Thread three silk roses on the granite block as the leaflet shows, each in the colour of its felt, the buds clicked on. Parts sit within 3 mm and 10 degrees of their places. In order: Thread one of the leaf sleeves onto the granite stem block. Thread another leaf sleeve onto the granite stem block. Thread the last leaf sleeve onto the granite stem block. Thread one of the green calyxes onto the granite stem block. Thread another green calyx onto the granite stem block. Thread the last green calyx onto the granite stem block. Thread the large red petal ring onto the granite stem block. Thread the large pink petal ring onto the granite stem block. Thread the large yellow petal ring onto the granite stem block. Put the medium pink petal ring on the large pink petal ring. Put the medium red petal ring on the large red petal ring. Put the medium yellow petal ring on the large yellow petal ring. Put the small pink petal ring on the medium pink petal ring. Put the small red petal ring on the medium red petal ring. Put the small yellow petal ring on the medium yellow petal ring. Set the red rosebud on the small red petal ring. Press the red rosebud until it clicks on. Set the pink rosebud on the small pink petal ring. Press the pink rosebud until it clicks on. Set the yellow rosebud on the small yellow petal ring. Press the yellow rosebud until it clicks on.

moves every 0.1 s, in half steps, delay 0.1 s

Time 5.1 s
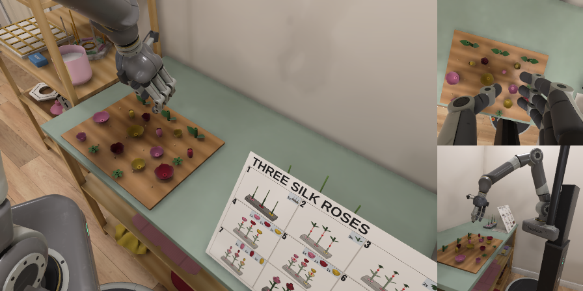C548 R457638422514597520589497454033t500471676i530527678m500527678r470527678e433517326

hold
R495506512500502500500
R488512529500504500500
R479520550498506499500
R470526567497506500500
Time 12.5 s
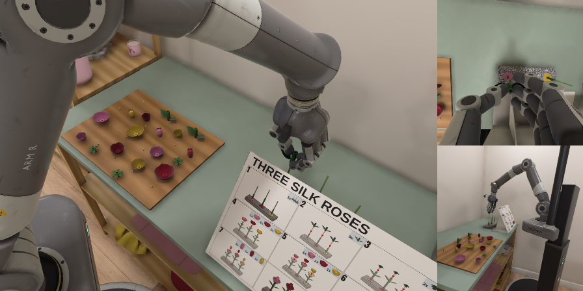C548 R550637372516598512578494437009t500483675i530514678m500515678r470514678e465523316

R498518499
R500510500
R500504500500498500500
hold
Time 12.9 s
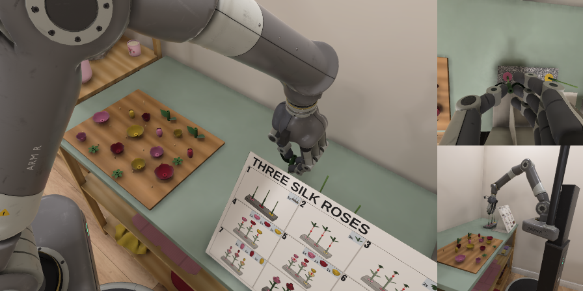C548 R550640372516598512578494438009t500483675i530514678m500515678r470514678e466524317

hold
R499528502
R499558502
R499574502
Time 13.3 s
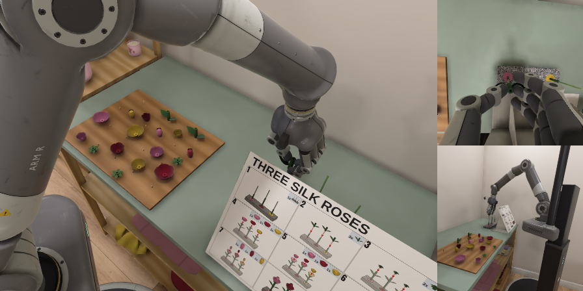C548 R550645372516598512578495438009t500483675i530514678m500515678r470514678e468525318

R499568502
R497552500
R498536499
R500518500
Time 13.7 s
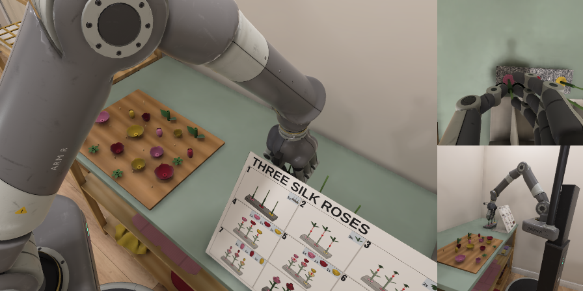C548 R550658372516598512578495438009t500483675i530514678m500515678r470514678e473529321

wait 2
R500498500t500501500m500497499
Rm500499500
R500496500t500499500i500501500m500501500r500501500
R500494500t500498500i500503500m500502500r500503500
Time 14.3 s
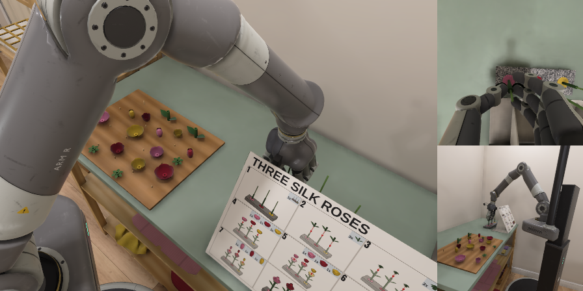C548 R550659372516598512578494438009t500483675i530514678m500516678r470514678e474530322

R500484500t500496500i500504500m500504500r500504500
R500468500t500495500i500505500m500504500r500505500
R500448500t500490500i500511500m500510499r500511500
R500432500t500491500
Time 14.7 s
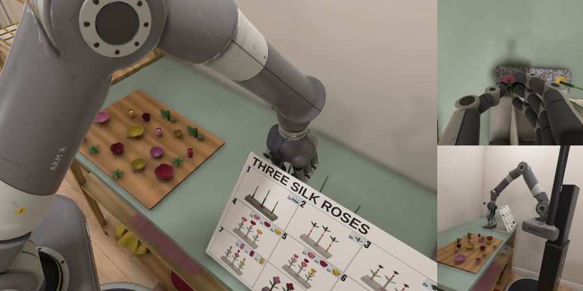C548 R550656372516598512578494438016t500480675i530517677m500519679r470517677e472528321

R498416499m500507500r500508501
R496410502t500496500i500504500
R476430522
R453462544r500501500
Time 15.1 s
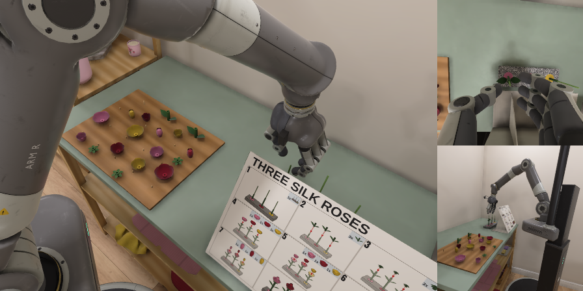C548 R549638372516598512578494438032t500472675i530526678m500527678r470527678e465523317

R436494561
R428514568499502502500
R424524569
R424530569
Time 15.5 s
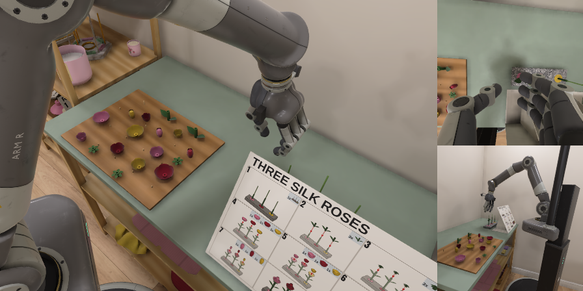C548 R536634384516598512578495438034t500471676i530527678m500528678r470527678e458521320

R425532568
R428534567
R429536566
R429536566
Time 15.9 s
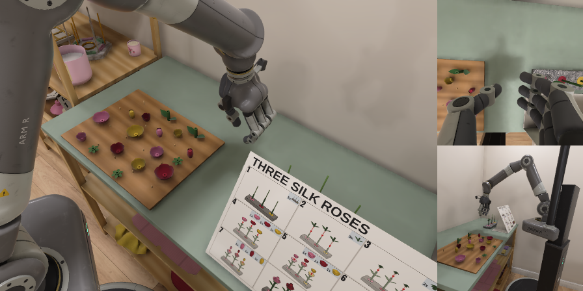C548 R519641399516598511578494437034t500471676i530528678m500528678r470528678e454522327

R429538566500502500500
R429540566
R431542564
R432544563e488524545
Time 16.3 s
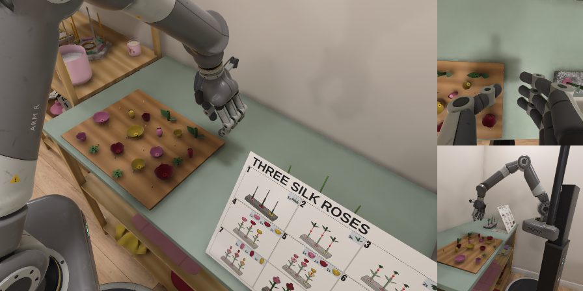C548 R503650414516598511577494437034t500471676i530528678m500528678r470528678e451526337

R436548558e488528545
R444550552e486528545
R458544538e489526538
R474538522e495520527
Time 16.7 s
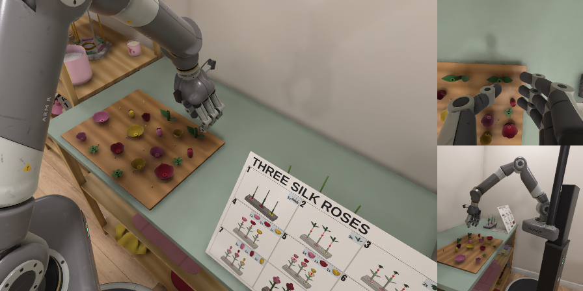C548 R489661427516598511577494437034t500471676i530528678m500528678r470528678e448532348

R489522509e500510513
Re500502503
hold
hold
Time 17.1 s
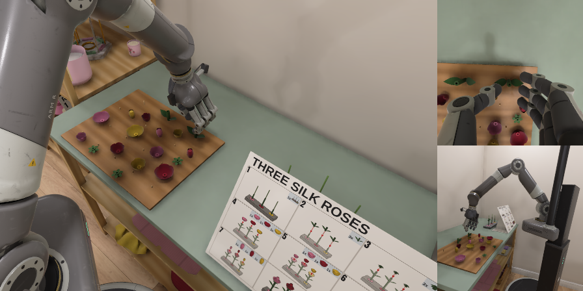C548 R486666430516598511577494437034t500471676i530528678m500528678r470528678e447535352

R500520500501502498500t500503501i500497501m500495500r500495500
R500538500t500511501i500489501m500488500r500488500
R500542500500502500500t500512500m500487500r500488500
R502534501t500509500m500493500r500493500
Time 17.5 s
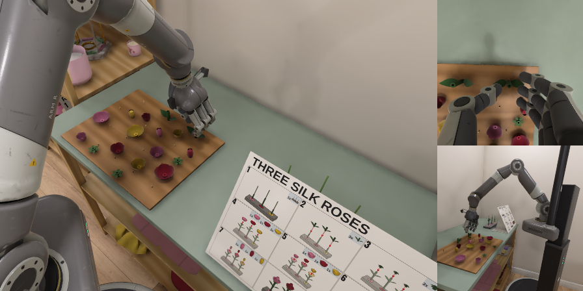C548 R486670430517598511577494436027t500473676i530525678m500524678r470523678e447537354

R500524500500502500500t500505498i500497499m500497499r500497499
R500514500t500503500i500496500m500497500r500496500
R498508499t500502499i500498499m500498499r500498499
Rt500503499i500498499m500497499
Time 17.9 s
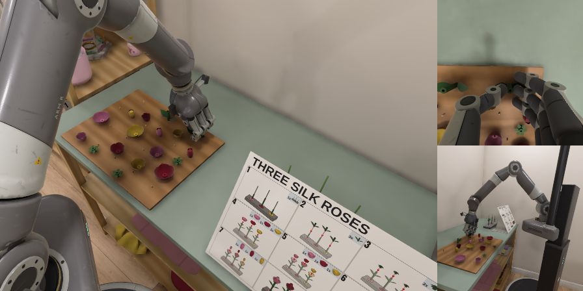C548 R486676430517598511576494435010t500482675i530516678m500516678r470515678e448540357

Rt500503499
Rt500503499i500499500r500499500
hold
hold
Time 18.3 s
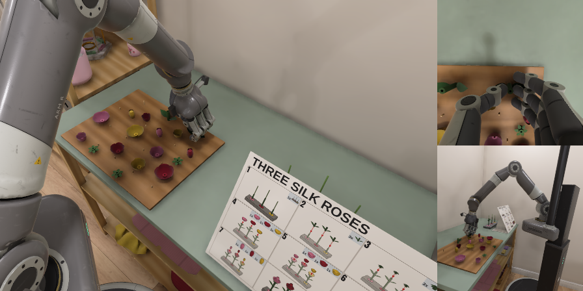C548 R486676430517598511576494435009t500483675i530514677m500515678r470514677e448540357

hold
R500488500
R500476500
R501462498
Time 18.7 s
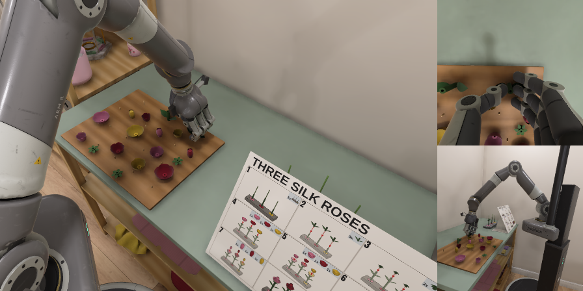C548 R486675430517598511576494435009t500483675i530514678m500515678r470513677e447540356

R504452495
R518442484
R537438468
R553442453
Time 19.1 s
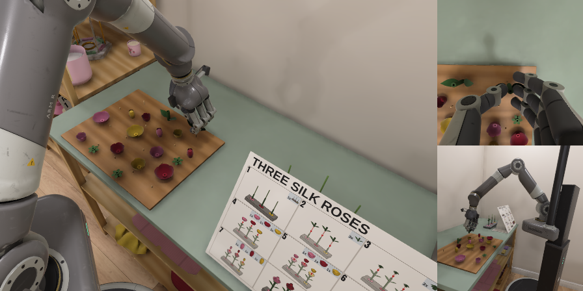C548 R487665429517598511576494435009t500483675i530514678m500515678r470513677e447534351

R563446443
R567452441500498500500
R568454440
R570458438e523480451
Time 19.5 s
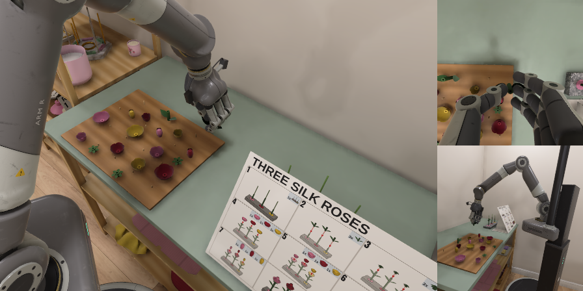C548 R501653417517598512576494435009t500483675i530514678m500515678r470513677e450527339

R570458438499500502500
R571460437
R570462438
R570464438
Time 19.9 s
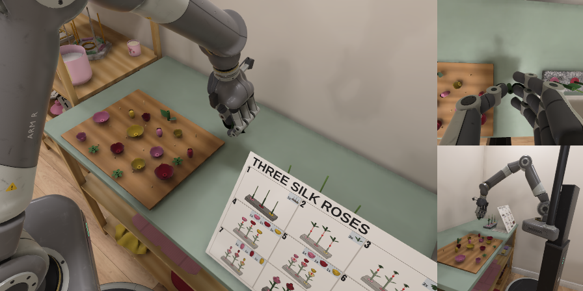C548 R516644404516598511577495436009t500483675i530514678m500515678r470513677e454523329

R571464437500498500500
R572466435
R572466435
R571468437
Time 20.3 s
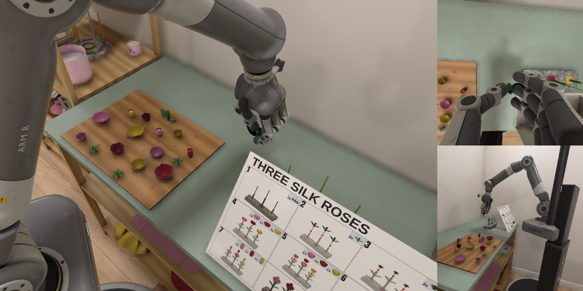C548 R532636390516598512577495437009t500483675i530514678m500515678r470513677e458522322

R573470438
R574474437
R574476434
R575476432498498499500
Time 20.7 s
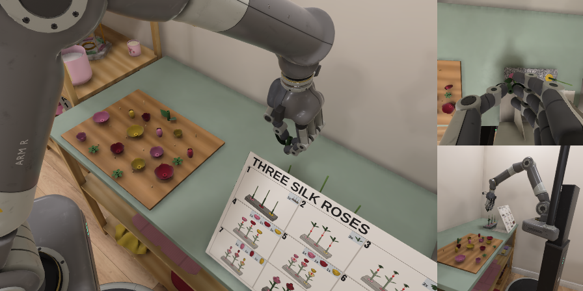C548 R549629376516598512577495437009t500483675i530514678m500515678r470513677e463522317

R575478432
R575484435
R575490435
R575500432
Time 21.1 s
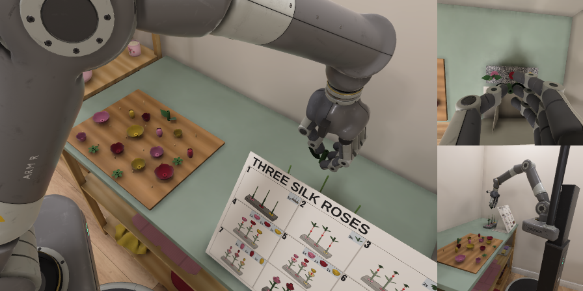C548 R565624361516598511578494437009t500483675i530514678m500515678r470513677e470525313

R574510434501500498500
R566530443
R553548453
R532552472
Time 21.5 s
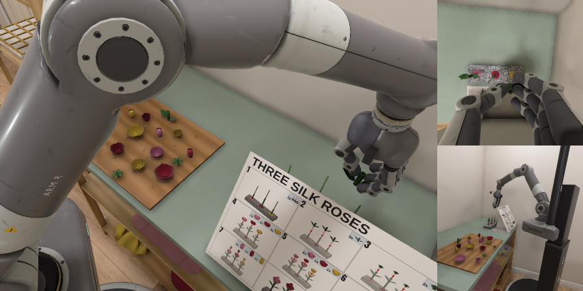C548 R581627347516598512578495437009t500483675i530514678m500515678r470513677e480531310

R513544487
R503524497
R500508500
R499500502500498500500
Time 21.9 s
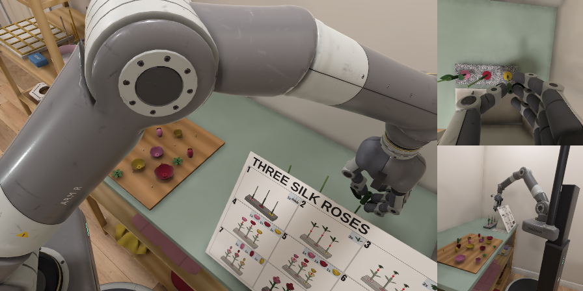C548 R586636343516598512578495437009t500483675i530514678m500515678r470513677e486535309

hold
hold
R500506500
R501512498
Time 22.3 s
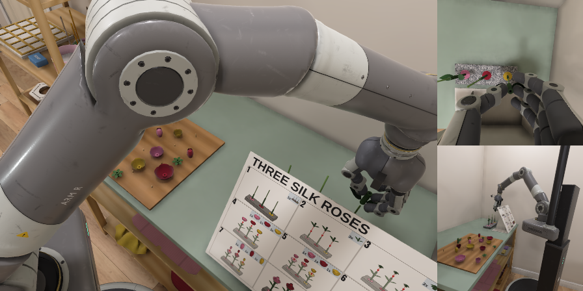C548 R586636343516598512578495438009t500483675i530514678m500515678r470513677e486535309

R501518498
R500518500
R500512500
hold
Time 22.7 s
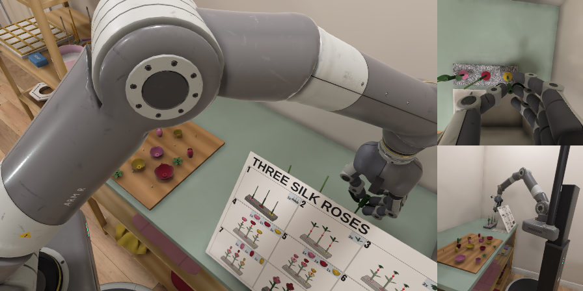C548 R586640343516598512578495438009t500483675i530514678m500515678r470513677e487536310

hold
hold
R499528502
R499560502
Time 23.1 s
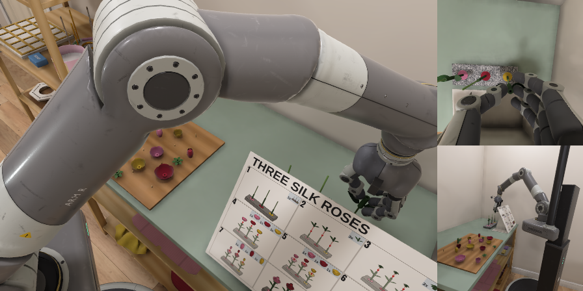C548 R586641343516598512578494438009t500483675i530514678m500515678r470513677e487536310

R499574502
R499568502e523522498
R500552500m500496499
R500536500
